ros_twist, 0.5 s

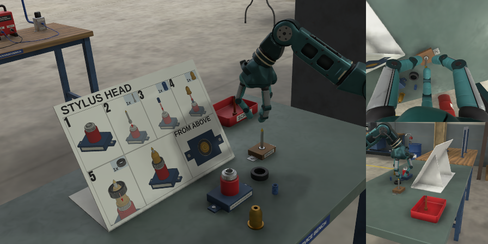R 568 163 969, 0 0 -100, -84 -54 0, 25, tips 0 -21 152, 18 10 152, -18 10 152. Camera -39 997 1448, 67 -60 -43, -69 -71 -8

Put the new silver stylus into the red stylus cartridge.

twist: {linear: {x: -0.044, y: 0.032, z: -0.001}, angular: {x: 0.00, y: 0.00, z: 0.04}}
gripper: {position: 0.025}
thumb: {thumb_x: 0.000, thumb_y: 0.000, thumb_z: 0.000}
index: {index_x: 0.000, index_y: 0.000, index_z: 0.000}
middle: {middle_x: 0.000, middle_y: 0.000, middle_z: 0.000}
